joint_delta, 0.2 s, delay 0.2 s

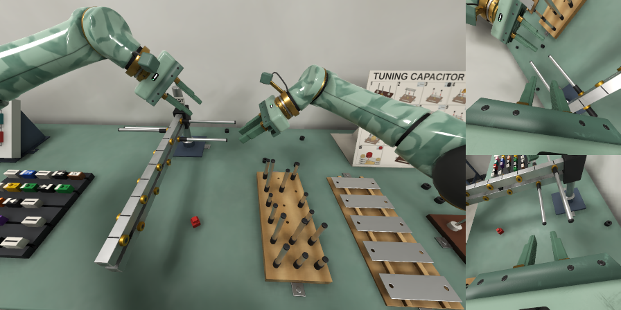R joints 105 4 -88 51 -70 81 -90, 599 111 141, -22 72 -65, 96 28 -1, 28. L joints 118 65 -86 101 -88 78 57, 579 249 219, 33 -56 -76, -56 53 -64, 28. Torso joints 191. Base. Head 17 43. Camera 214 25 428, 70 22 -68, 29 -96 0

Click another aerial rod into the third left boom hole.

R616581395594436596494500 L508412485523460523761500 T502 B500500500
